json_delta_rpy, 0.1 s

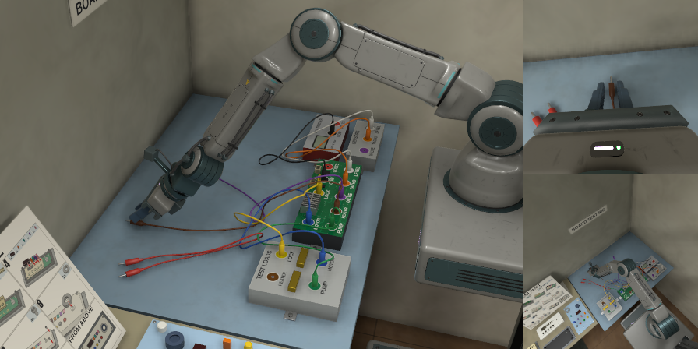R 783 91 38, 71 0 -71, 0 -100 -1, 22. Base. Camera 214 1172 1008, 21 -78 -58, -96 -26 1

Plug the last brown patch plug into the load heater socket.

{"arm": {"position": {"x": -0.2, "y": 0.0, "z": -4.1}}}
